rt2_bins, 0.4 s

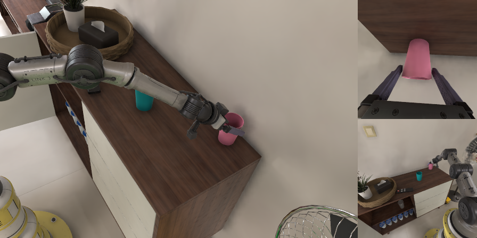R 742 -300 370, 78 -8 -62, 10 99 0, 80. Camera 132 -703 1089, 47 51 -72, 81 -57 13

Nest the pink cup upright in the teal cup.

0 129 128 128 128 128 128 10
